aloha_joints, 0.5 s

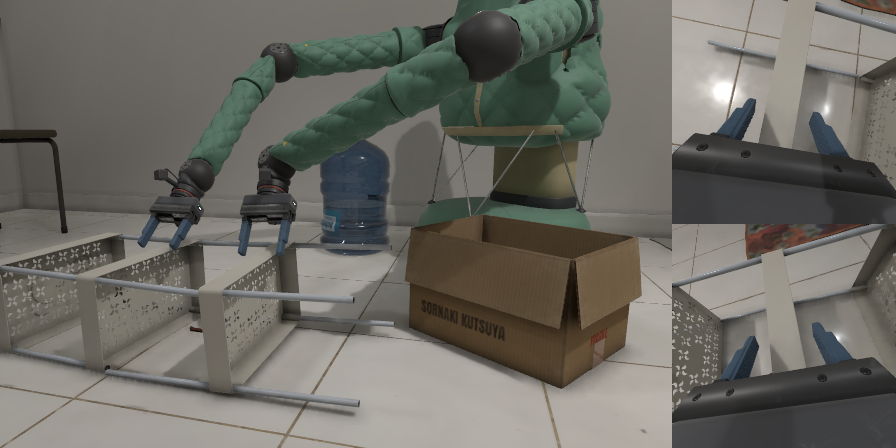R joints 86 16 -133 62 -143 -2 72, 1041 -45 215, 57 51 -65, 66 -75 -1, 76. L joints 77 26 -108 86 45 -83 -64, 870 147 217, 38 44 -81, 69 -72 -6, 76. Torso joints 184. Camera 1219 1093 461, -48 -86 -19, -87 49 -1
[1.336, 0.453, -1.880, 1.498, 0.791, -1.447, -1.114, 0.69, 1.503, 0.285, -2.328, 1.075, -2.489, -0.033, 1.260, 0.69, 0.184]

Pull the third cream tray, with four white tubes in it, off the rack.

[1.298, 0.403, -1.888, 1.553, 0.766, -1.509, -1.015, 0.69, 1.434, 0.450, -2.182, 1.235, -2.569, 0.051, 1.154, 0.69, 0.185]
